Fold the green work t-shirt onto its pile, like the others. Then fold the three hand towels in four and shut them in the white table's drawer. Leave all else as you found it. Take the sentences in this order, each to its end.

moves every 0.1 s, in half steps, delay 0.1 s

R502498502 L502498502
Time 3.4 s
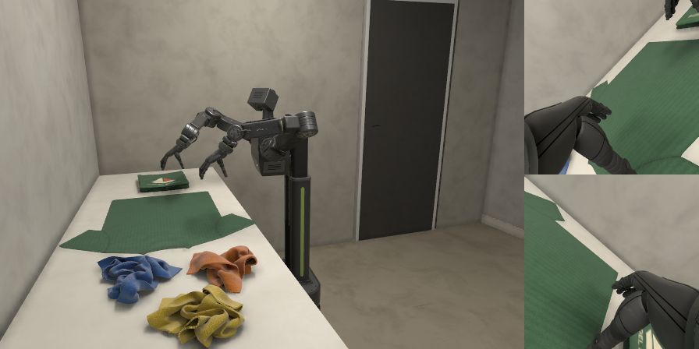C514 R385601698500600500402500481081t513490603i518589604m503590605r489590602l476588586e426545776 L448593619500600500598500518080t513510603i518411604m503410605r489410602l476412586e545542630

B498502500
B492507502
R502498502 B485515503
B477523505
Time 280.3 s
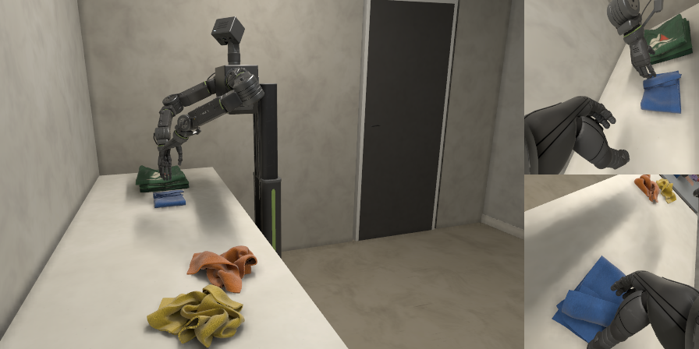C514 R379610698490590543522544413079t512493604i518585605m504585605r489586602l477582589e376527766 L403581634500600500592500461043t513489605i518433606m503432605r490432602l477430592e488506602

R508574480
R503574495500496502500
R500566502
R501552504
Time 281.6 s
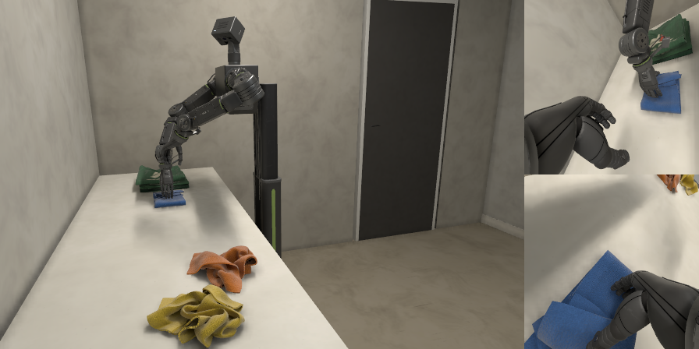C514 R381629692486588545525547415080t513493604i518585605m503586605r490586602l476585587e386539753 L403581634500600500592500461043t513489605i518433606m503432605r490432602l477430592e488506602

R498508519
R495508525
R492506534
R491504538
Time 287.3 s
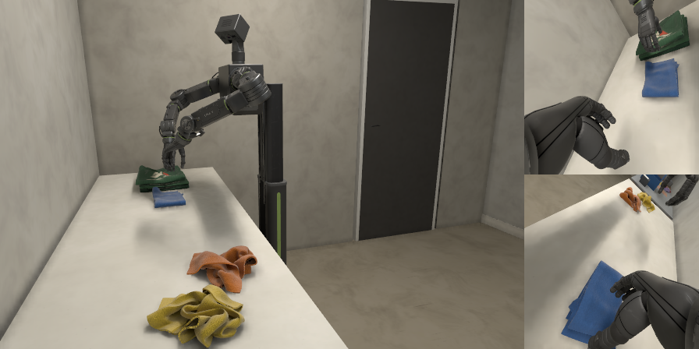C514 R383601710496595531514531406070t513498605i517581605m503580605r489582602l476581589e383520783 L409581619500600500592500460043t513489605i518433606m503432605r490432602l477430592e495506584

B495547500
B495551499
B495555499
B495557499
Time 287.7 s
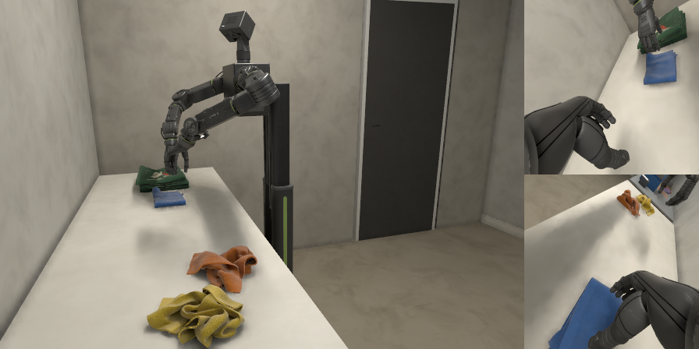C514 R391601690496595531514531406070t513498605i517581605m503580605r489582602l476581589e391520764 L418581598500600500592500460043t513489605i518433606m503432605r490432602l477430592e502506565

B495559499
B495562499
B494564499
B494565499
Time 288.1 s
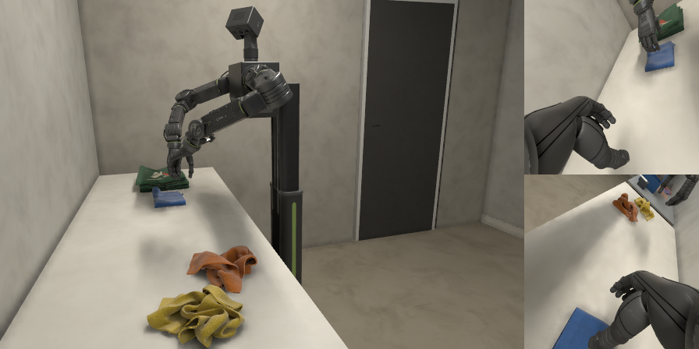C514 R400601666496595531514531406070t513498605i517581605m503580605r489582602l476581589e400520741 L427581575500600500592500460043t513489605i518433606m503432605r490432602l477430592e511506542

B494566499
B494567500
B494567500
B494567499
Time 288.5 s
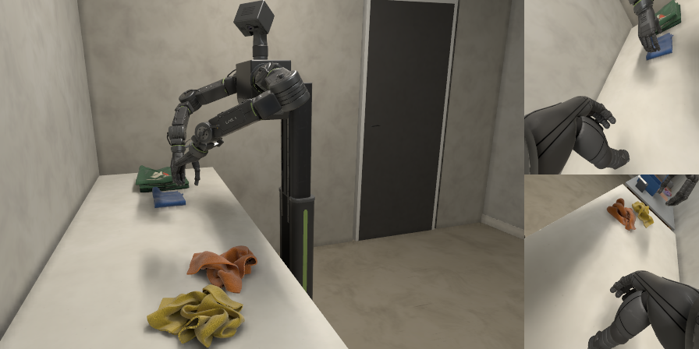C514 R411601640496595531514531406070t513498605i517581605m503580605r489582602l476581589e411520715 L437581548500600500592500460043t513489605i518433606m503432605r490432602l477430592e522506515

B494567499
B494567499
B494566499
B495564499
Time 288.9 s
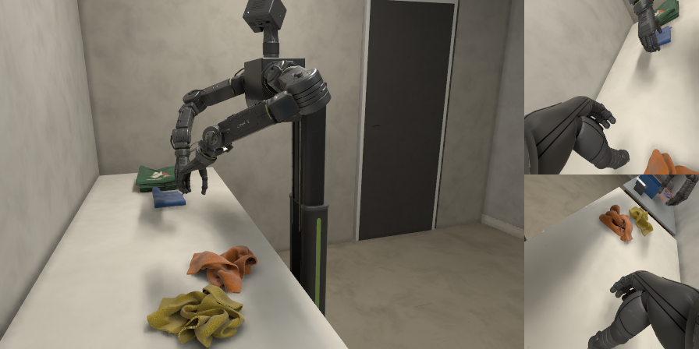C514 R421601613496595531513531406070t513498605i517581605m503580605r489582602l476581589e422520688 L448581522500600500591500460043t513489605i518433606m503432605r490432602l477430592e532506488

B495563499
B495561499
B494558499
B495555500
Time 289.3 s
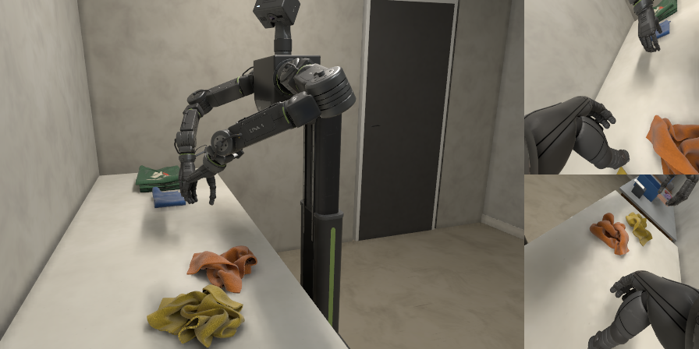C514 R431601588496595531513531406070t513498605i517581605m503580605r489582602l476581589e432520663 L457581496500600500591500459043t513489605i518433606m503432605r490432602l477430592e541506463

B495553500
B496550499
B496546499
B496543499
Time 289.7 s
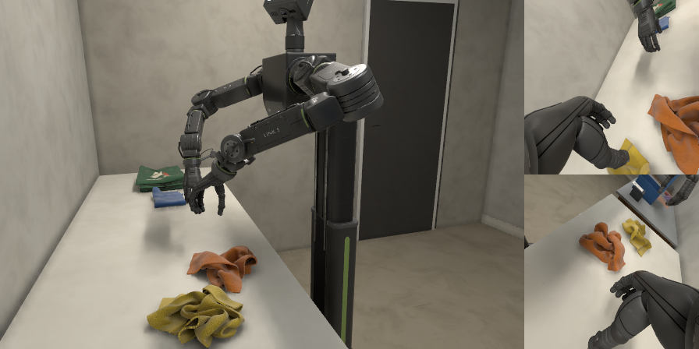C514 R440601567496595531513531406070t513498605i517581605m503580605r489582602l476581589e440520642 L465581475500600500591500459043t513489605i518433606m503432605r490432602l477430592e549506442

B496539500
B497535500
B497530500
B498526499
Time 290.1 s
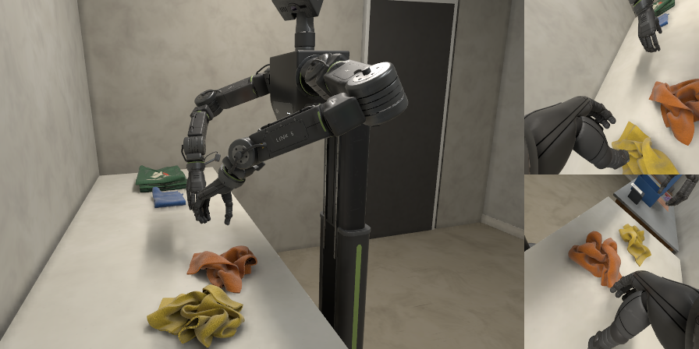C514 R446601551496595531513531406070t513498605i517581605m503580605r489582602l476581589e447520626 L471581459500600500591500459043t513489605i518433606m503432605r490432602l477430592e555506426

B498521499
B499516500
B499512500
B499507500
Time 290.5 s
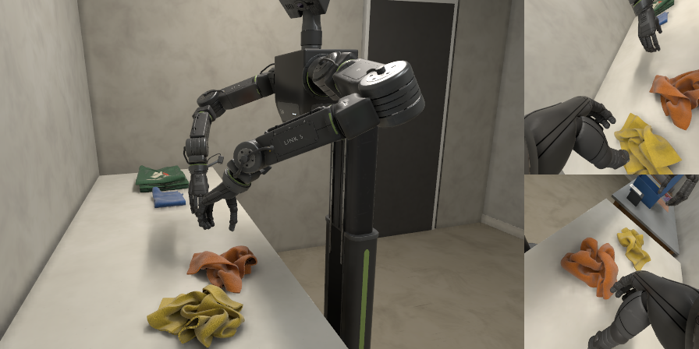C514 R449601543496595531513531406070t513498605i517581605m503580605r489582602l476581589e450520618 L474581451500600500591500459043t513489605i518433606m503432605r490432602l477430592e559506417

hold
hold
hold
hold
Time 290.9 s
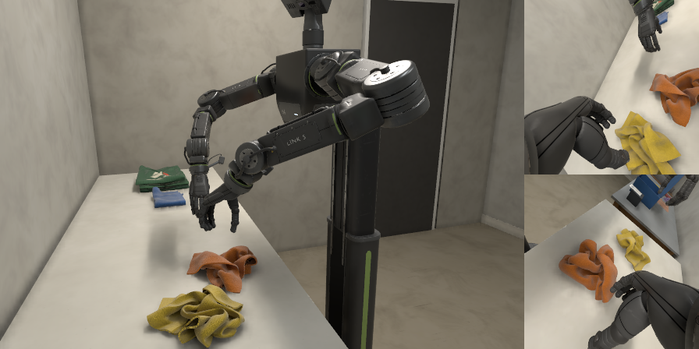C514 R450601541496595531513531406070t513498605i517581605m503580605r489582602l476581589e451520616 L475581449500600500591500459043t513489605i518433606m503432605r490432602l477430592e559506415

hold
hold
hold
hold
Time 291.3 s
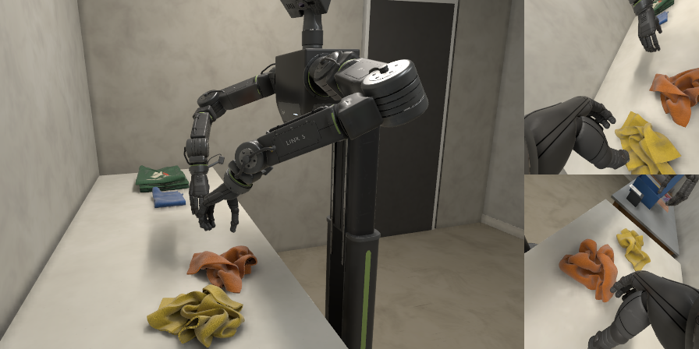C514 R450601541496595531513531406070t513498605i517581605m503580605r489582602l476581589e451520616 L475581449500600500591500459043t513489605i518433606m503432605r490432602l477430592e559506415

hold
hold
hold
R502498502e498504500 Le500506500
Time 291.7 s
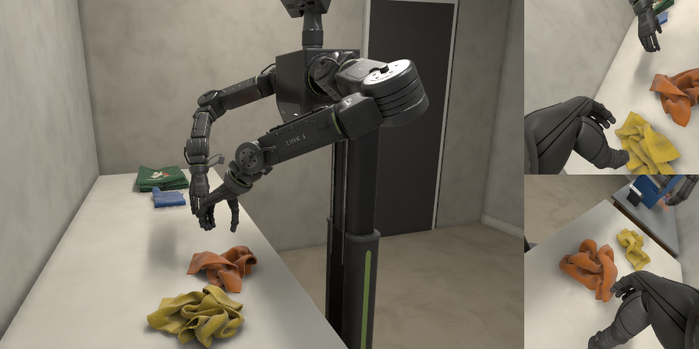C514 R450601541496595531513531406070t513498605i517581605m503580605r489582602l476581589e451520616 L475581449500600500591500459043t513489605i518433606m503432605r490432602l477430592e559506415

Re498508502 L502496502e504510499
Re497512505 Le506516499
R500496502e497514507 Le506518499
Re498518509 Le508524500
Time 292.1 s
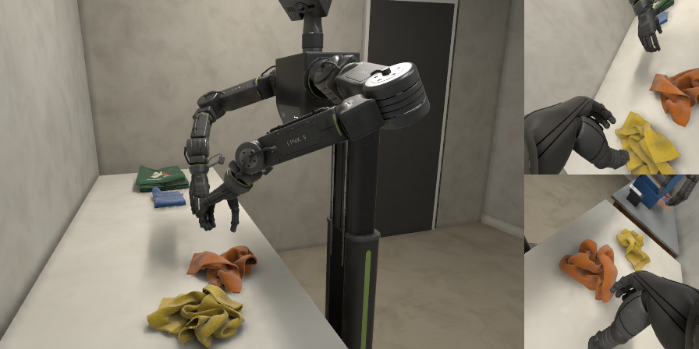C514 R450601541496595531513531406070t513498605i517581605m503580605r489582602l476581589e451521616 L475581449500600500591500459043t513489605i518433606m503432605r490432602l477430592e560507415

Re498520509 Le508526500
Re498522509 Le508530500
R502498502e496522509 Le508530500
Re496524509 Le508532500
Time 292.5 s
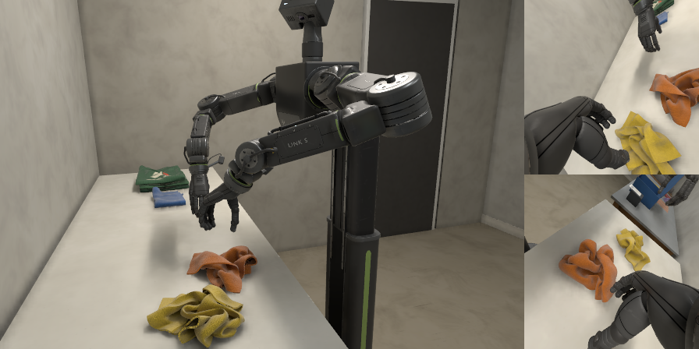C514 R450601541496595531513531406070t513498605i517581605m503580605r489582602l476581589e450524618 L475581449500600500591500459043t513489605i518433606m503432605r490432602l477430592e562511415

Re498524509 Le508534500
Re498526509 Le508536500
Re497526507 Le508538500
Re497528507 Le508540500
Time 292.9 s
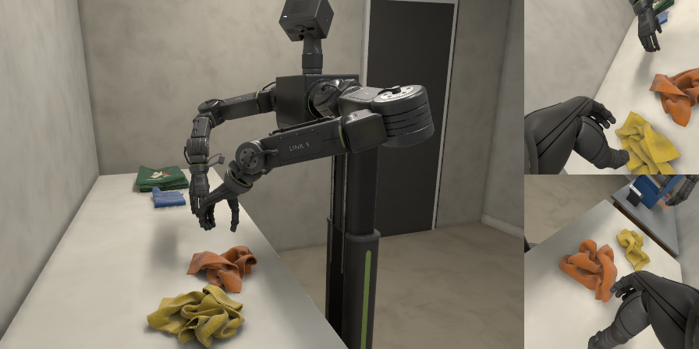C514 R450601541496595531513531406070t513498605i517581605m503580605r489582602l476581589e450528620 L475581449500600500591500459043t513489605i518433606m503432605r490432602l477430592e564516415

Re497528507 Le508542500
Re499528506 Le506544501
R500500502e499528506 L500500502e506546501
Re499526504 Le504542501
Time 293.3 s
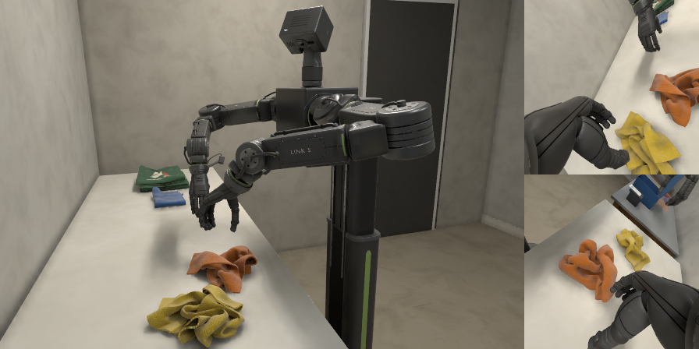C514 R450601541496595531513531406070t513498605i517581605m503580605r489582602l476581589e449532621 L475581449500600500591500459043t513489605i518433606m503432605r490432602l477430592e565522416

Re498522502 Le502534502
R502500502e500516502 Le502526500
Re500514498 L502500502
hold
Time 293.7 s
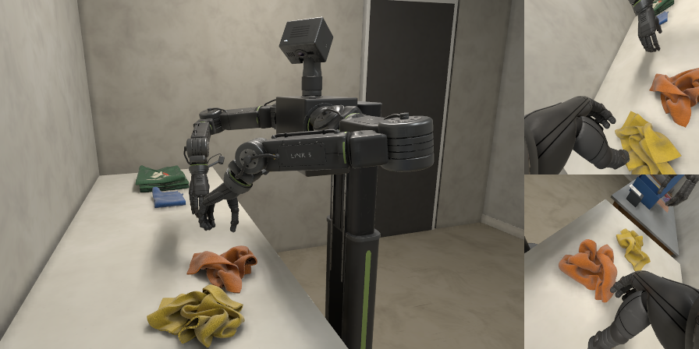C514 R450601541496595531513531406070t513498605i517581605m503580605r489582602l476581589e449536622 L475581449500600500591500459043t513489605i518433606m503432605r490432602l477430592e566528416

hold
hold
hold
B505503501
B516509502
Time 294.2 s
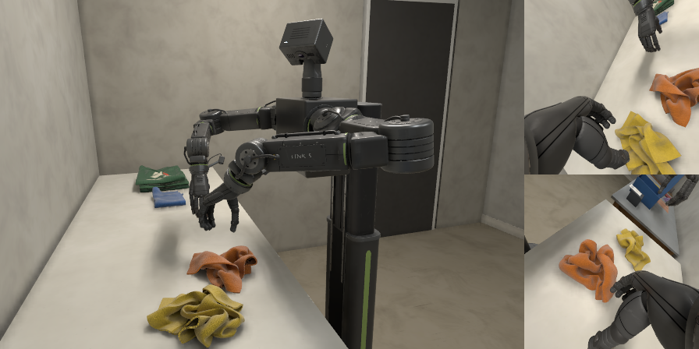C514 R450601541496595531513531406070t513498605i517581605m503580605r489582602l476581589e449537622 L475581449500600500591500459043t513489605i518433606m503432605r490432602l477430592e566529416

B528515503
B533518503
R493504493 B528515503
B515508502
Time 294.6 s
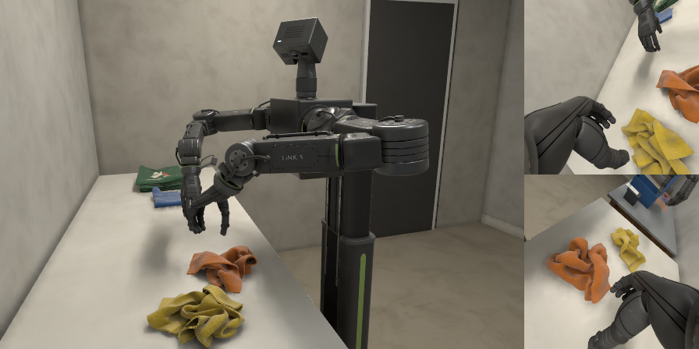C514 R442601533496595531513531406070t513498605i517581605m503580605r489582602l476581589e441537613 L468581441500600500591500460043t513489605i518433606m503432605r490432602l477430592e559529408

hold
hold
hold
hold
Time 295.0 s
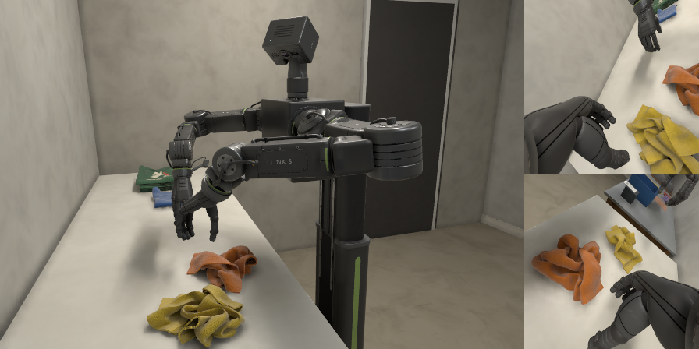C514 R439601530496595531514531406070t513498605i517581605m503580605r489582602l476581589e438537611 L466580438500600500592500460043t513489605i518433606m503432605r490432602l477430592e558528405

hold
hold
hold
hold
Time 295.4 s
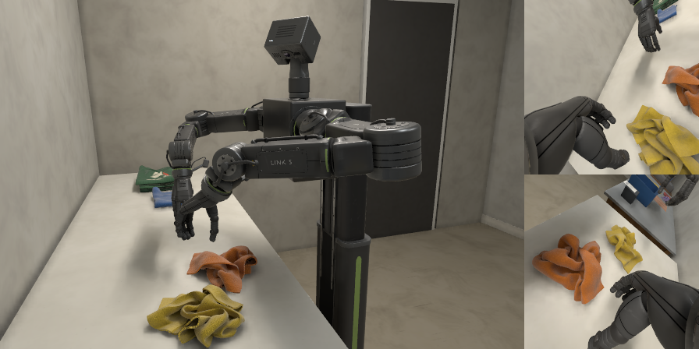C514 R438601529496595531514531406070t513498605i517581605m503580605r489582602l476581589e438537610 L465581437500600500592500460043t513489605i518433606m503432605r490432602l477430592e557529405

hold
hold
hold
hold
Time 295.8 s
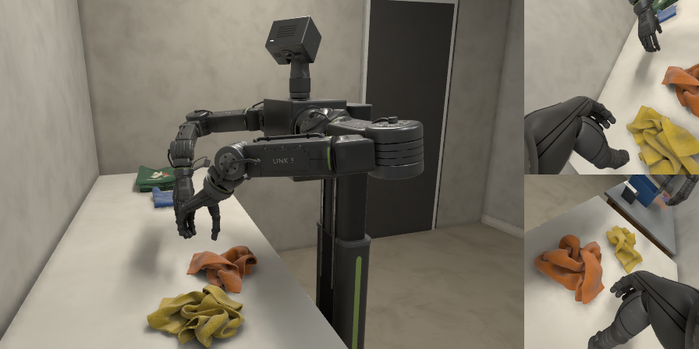C514 R439601529496595531514531406070t513498605i517581605m503580605r489582602l476581589e438537610 L466581438500600500592500460043t513489605i518433606m503432605r490432602l477430592e557529405

R502504498498498500500t500501500i500499500m500499500r500499500l500499500
R504508491496494499500t500506501i500497501m500498500r500496500l500498501
R503516483493490497500t500501500i500498500r500497500
R503524475491488498500t500504500i500498500r500495500l500498501
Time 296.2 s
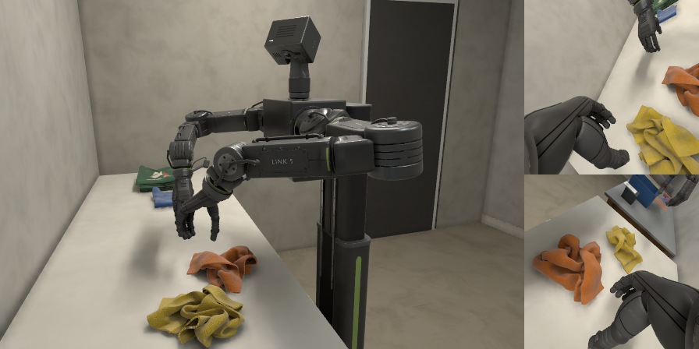C514 R439602529496595530515530406068t513499605i517580605m503580605r489580602l477579590e438538610 L466581438500600500592500460043t513489605i518433606m503432605r490432602l477430592e557529405

R502530469487484496500t500516500i500491500m500496500r500496500l500497501
R503536465485480497500t500502500i500498500m500495500r500495500l500495501
R505538462483478497500t500501499i500497500m500495500r500494500
R505540464483478497500t500499499i500497500m500495500r500494500l500494500
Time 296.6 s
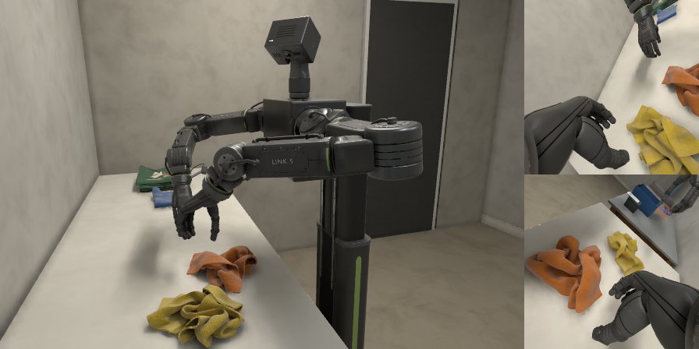C514 R439606523495597524523525406052t513510605i517573606m503576605r489575602l477575591e437541606 L465581437500600500592500460043t513489605i518433606m503432605r490432602l477430592e557529405

R506540466483478495500t500501499i500497499m500495500r500495500l500495500
R506540470483478495500t500505500i500495500m500493500r500495500l500494500
R505538473483478495500t500505500i500496500m500495500r500495500l500495500
R506538477485480497500t500507500i500493500m500493500r500495500l500494500
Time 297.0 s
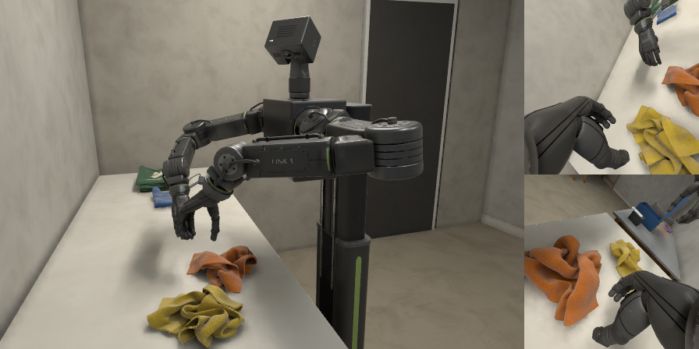C514 R440613517495599514536515408049t513508604i517570605m503569605r489568602l477569592e437547603 L466581437500600500592500460043t513489605i518433606m503432605r490432602l477430592e557529405

R506538478489482496500t500506500i500495500r500495500l500495500
R506538480489484496500t500506500i500493500m500493500r500495500l500494500
R507536482491484496500t500506500r500495500l500495500
R505534485491484496500t500506500i500495500m500495500r500495500l500495500
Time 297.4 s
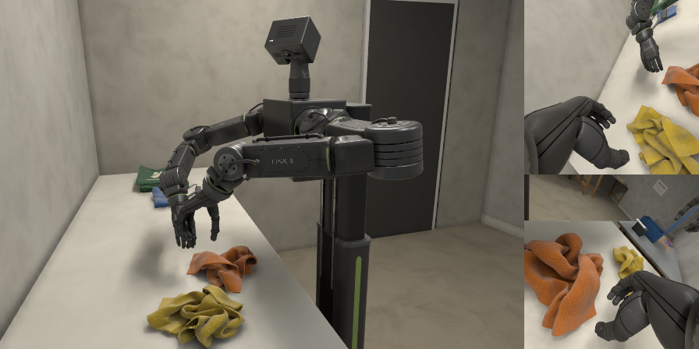C514 R441620512497600507547507412035t513516604i517563605m503562605r489562602l477562592e437553599 L466581437500600500592500460043t513489605i518433606m503432605r490432602l477430592e557529405

R506530487491486496500i500494500m500495500r500496500l500496500
R504526491493488495500t500504500i500494500m500495500r500496500l500496500
R505520495495490497500t500504500i501494500m500495500r500496500
R504514497496492499500t499504500r500496500
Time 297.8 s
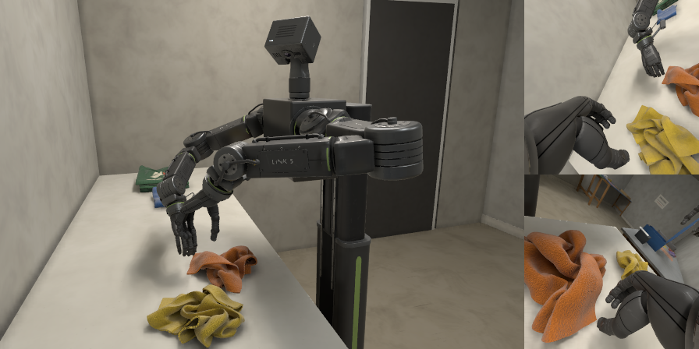C514 R441625510499600502554502416022t513521605i517556606m503556605r489557602l477556592e438558596 L466581437500600500592500460043t513489605i518433606m503432605r490432602l477430592e557529405

Rt500504499i500497499
Rt501514496i499492498m500496499
Rt500501500i500499500m500499500
Rt500505499i500498500m500498500
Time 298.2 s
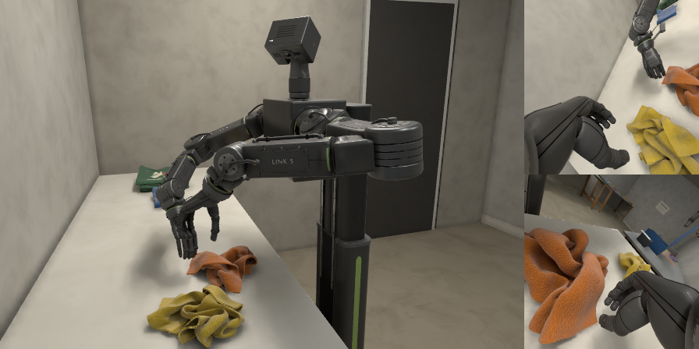C514 R442627509500600500557500418011t513528604i517551605m503552605r489553602l477555592e439560596 L466581437500600500592500460043t513489605i518433606m503432605r490432602l477430592e557529405

Rt499495502i500504501m500501500
Rm500501500
R501504504e497496496
R501510504
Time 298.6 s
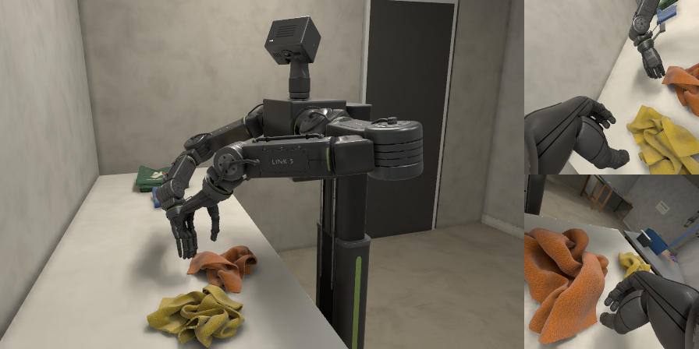C514 R442627509500600500557500418011t513528604i517552605m503552605r489553602l477555592e439560596 L466581437500600500592500460043t513489605i518433606m503432605r490432602l477430592e557529405

R501522506t500499500
R503534507
R503544507
R504548509
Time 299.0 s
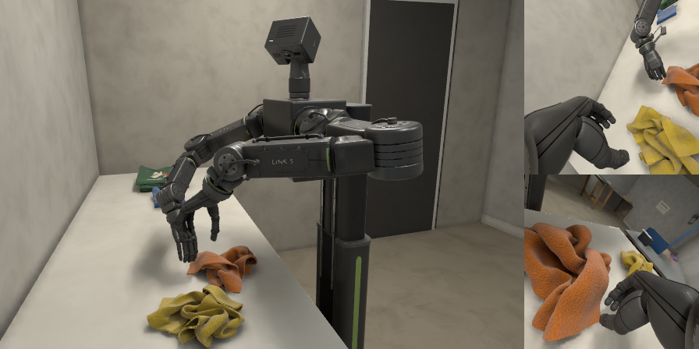C514 R442631509500600500557500418013t512527604i517552605m503552605r489553602l477555592e439561595 L466581437500600500592500460043t513489605i518433606m503432605r490432602l477430592e557529405

R503546507
R503536507
R503524506
hold
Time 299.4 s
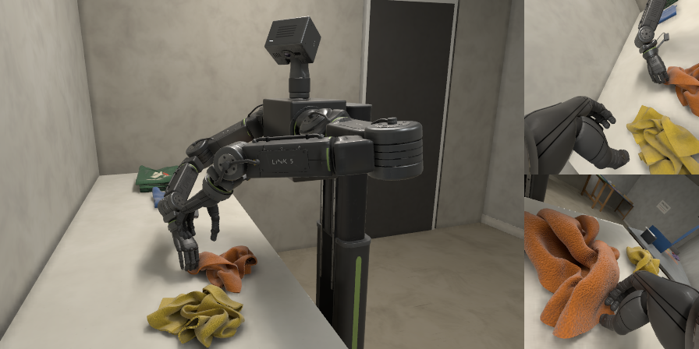C514 R442638510500600500557500418013t512526604i517552605m503552605r489553602l477555592e441565594 L466581437500600500592500460043t513489605i518433606m503432605r490432602l477430592e557529405

hold
hold
R500500502
Ri501500500
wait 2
R502502502i500499500
hold
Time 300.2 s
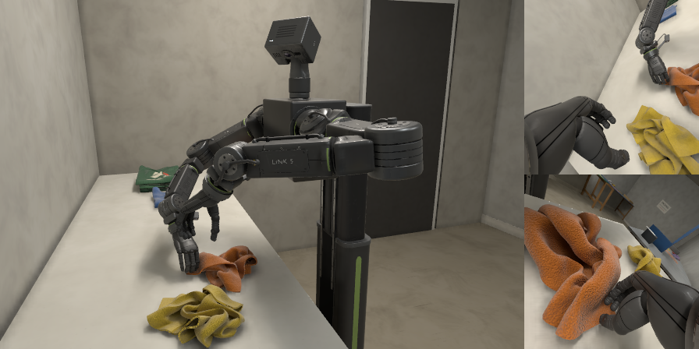C514 R442640511500600500557500418013t512527604i518552605m503552605r489553602l477555592e441566594 L466581437500600500592500460043t513489605i518433606m503432605r490432602l477430592e557529405

R503504504
R501502504
R498502502
R491500498
R482500491
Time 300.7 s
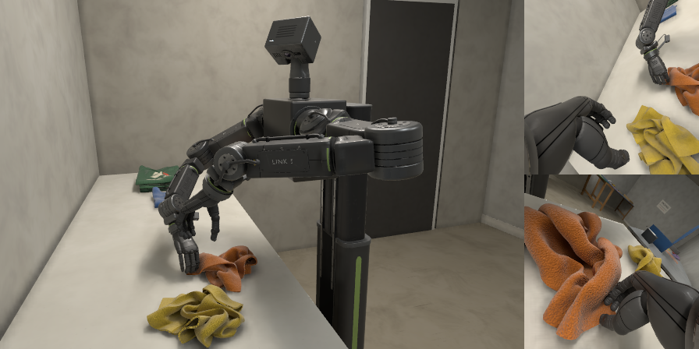C514 R442640511500600500557500418013t512527604i518552605m503552605r489553602l477555592e442566594 L466581437500600500592500460043t513489605i518433606m503432605r490432602l477430592e557529405

R473502487
R471502485i499500500
R471500485i499501500m500501500
R471500485
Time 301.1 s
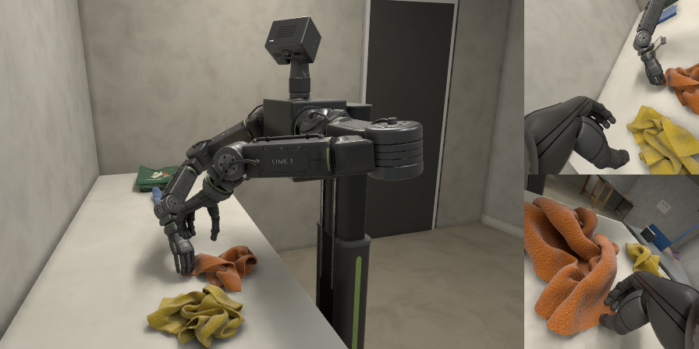C514 R439640509500600500557500418012t513527604i518552605m503552605r489553602l477555592e441567591 L466581437500600500592500460043t513489605i518433606m503432605r490432602l477430592e557529405

R471502485i500501500m500501501
R471502485
R471500485
R471502485
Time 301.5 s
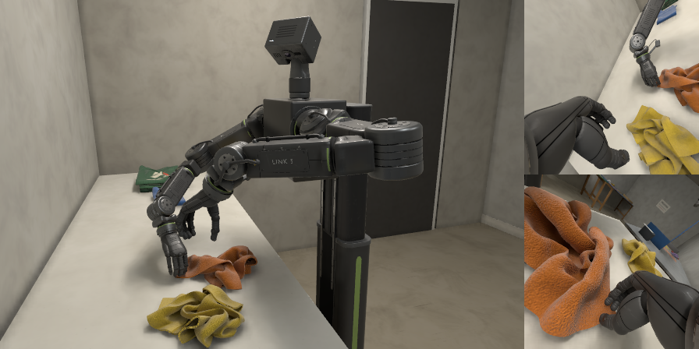C514 R433640506500600500557500418013t513527604i517552605m504552605r489553602l477555592e441567587 L466581437500600500592500460043t513489605i518433606m503432605r490432602l477430592e557529405

R471502485
R471502485t500499500
R469502486
R471500487t499499501
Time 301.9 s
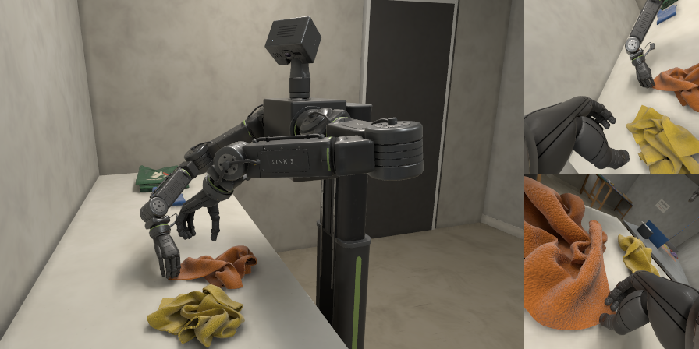C514 R429640503500600500557500418013t513527604i517552605m504552605r489553602l477555592e441568583 L466581437500600500592500460043t513489605i518433606m503432605r490432602l477430592e557529405

R480500492
Rt499499501i501500500m499501500
hold
hold
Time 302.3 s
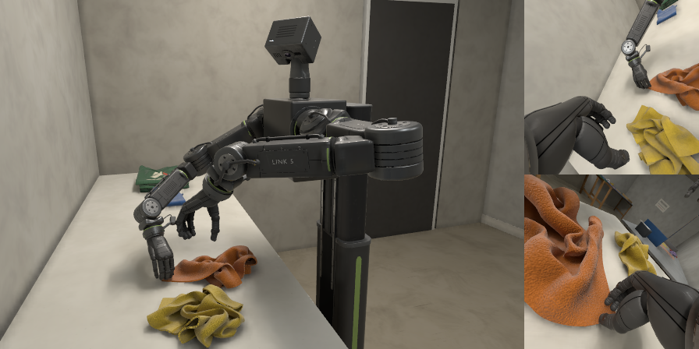C514 R425640501500600500557500418013t513527605i518552605m503552605r489553602l477555592e441568579 L466581437500600500592500460043t513489605i518433606m503432605r490432602l477430592e557529405

R500502502
Rm500501500
R500498502t498497499i500501500m500502500r500501500l500501500
R500494502i499501500m501503500
R500484502t498494499i499504500m501505500r500504500l500503500
R503476504t499494499m501503500r500503500
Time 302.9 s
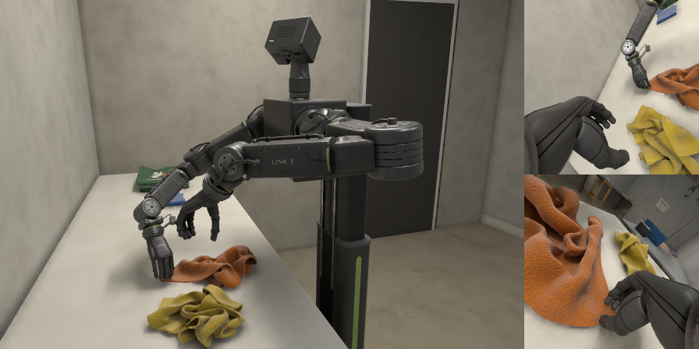C514 R424640501500600500557500418016t512525604i518553605m503554605r489554602l477556592e441568579 L466581437500600500592500460043t513489605i518433606m503432605r490432602l477430592e557529405

R505468503t501494500i500506500m500505500r500506500l500506500
R505466505t501497500m500503500
R507468505t501496501i500506500m500505500r500506500l500506500
R505474505m500504500r500505500l500505500
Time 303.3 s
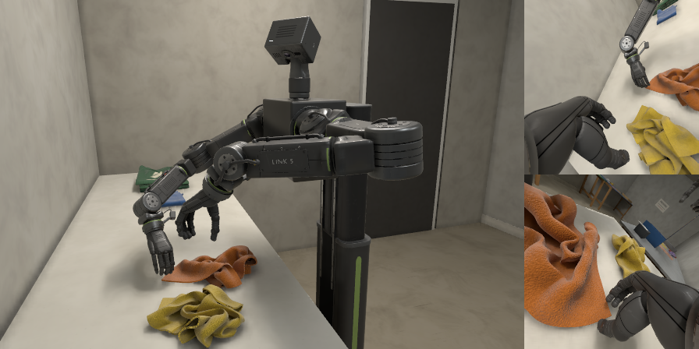C514 R425635501500600500557500418028t512519604i518559605m504559605r489559602l476561592e440566581 L466581437500600500592500460043t513489605i518433606m503432605r490432602l477430592e557529405

R505478507t500495500i500505500m500505500r500505500l500505500
R508480509t500495500i500505500m500505500r500505500l500505500
R510482508m500504500
R510484510t501494500i500506500m500506500r500506500l501504500
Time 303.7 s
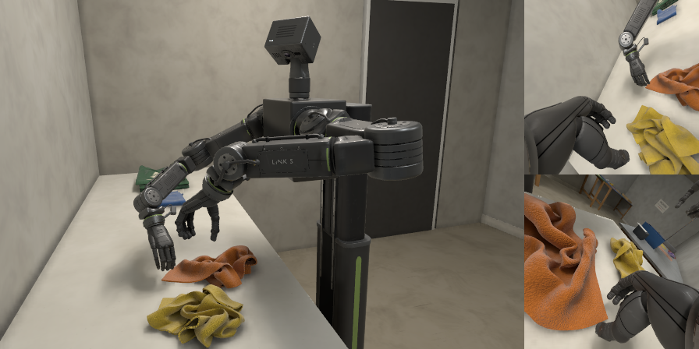C514 R426631502500600500557500418039t512514604i518565605m504565605r489566602l476568592e439564583 L465581437500600500592500460043t513489605i518433606m503432605r490432602l477430592e557529405

R510488510i500504500m500504500r500504500l501503500
R511490512t500493500i500507500m500507500r500507500l501505500
R510492510t500497500i500503500m500503500r500503500l500504500
R510494510t500494500i500506500m500506500r500506500l500504499
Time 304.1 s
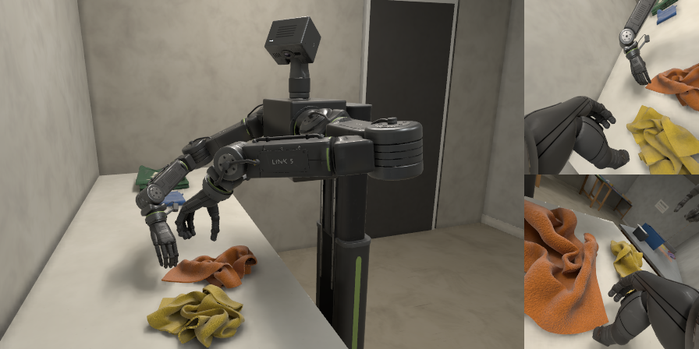C514 R427629503500600500557500418052t513507604i518572605m504572605r489572602l477573592e439563586 L466581437500600500592500460043t513489605i518433606m503432605r490432602l477430592e557529405

R508496511t500496500i500503500m500503500r500503500l500501500
R508496509t500495500i500505500m500505500r500505500l500503499e497492505
hold
R503498504i500502500l500504499
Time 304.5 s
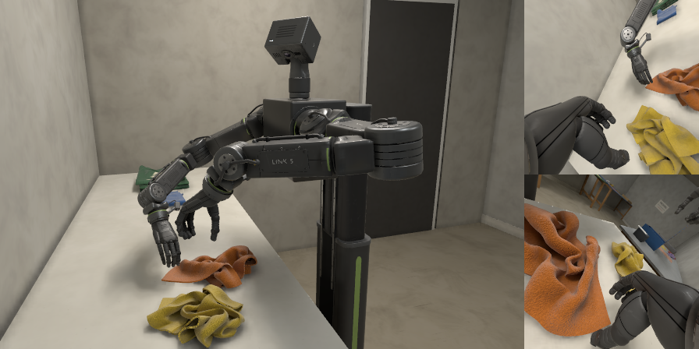C514 R428629505500600500557500418060t513503604i518576605m504576605r489576602l477576591e439562588 L466581437500600500592500460043t513489605i518433606m503432605r490432602l477430592e557529405

Rl500502499
hold
hold
R504506501500502500500l500499501
R506514501t500499500
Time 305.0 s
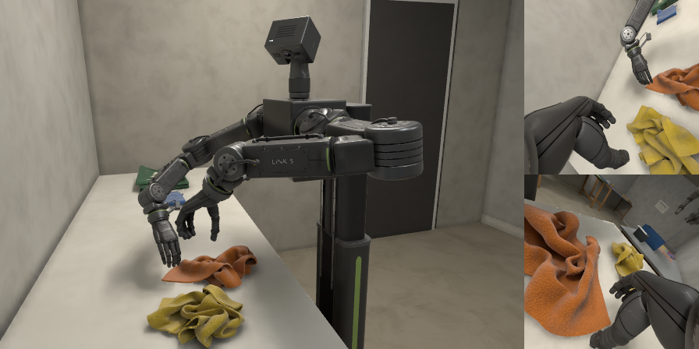C514 R429629505500600500557500418064t513501604i518578605m504578605r489578602l477579590e439562588 L466581437500600500592500460043t513489605i518433606m503432605r490432602l477430592e557529405

R508524498500506500500l500500501
R509532496500506500500i500501500m500501500l500502499
R511538496500508500500l500502499
R511540496500508500500
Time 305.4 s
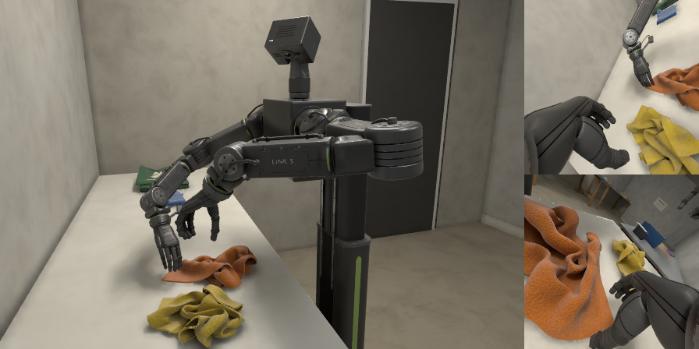C514 R430633504500600500554500416065t512500604i518578605m503578605r489578602l477577591e439563587 L466581437500600500592500460043t513489605i518433606m503432605r490432602l477430592e557529405

R512536498
R508526498500506500500
R506516499
hold
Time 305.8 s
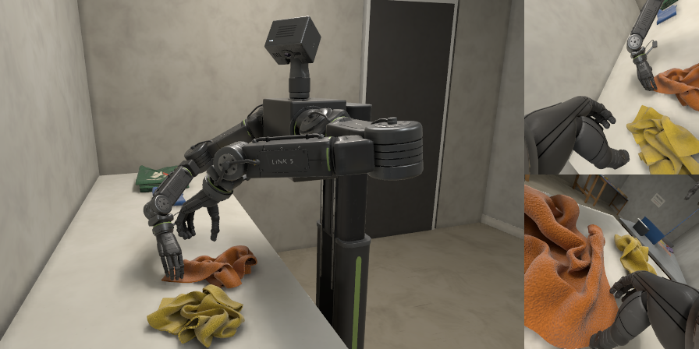C514 R431638503500600500552500414066t512500604i518578605m503578605r489578602l477577591e441567586 L466581437500600500592500460043t513489605i518433606m503432605r490432602l477430592e557529405

hold
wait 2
R503502504
R503504504
R500508502
